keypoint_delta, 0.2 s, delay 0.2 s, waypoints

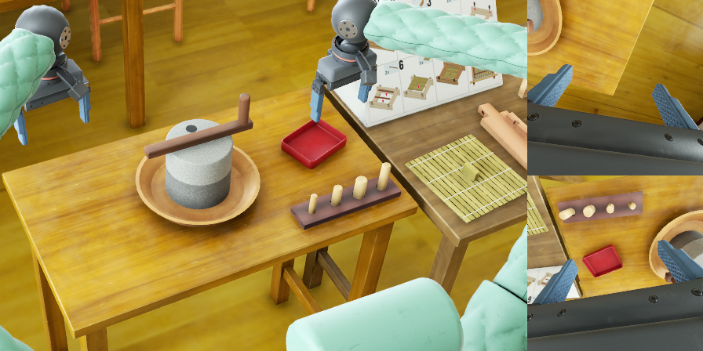R 239 1118 1341, 0 100 0, -82 0 -57, 110. L -298 1091 1201, 0 100 0, -82 0 -57, 110. Camera 2189, 5 70 71, 100 -8 0

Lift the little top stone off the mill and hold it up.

L508503504504499510497499490
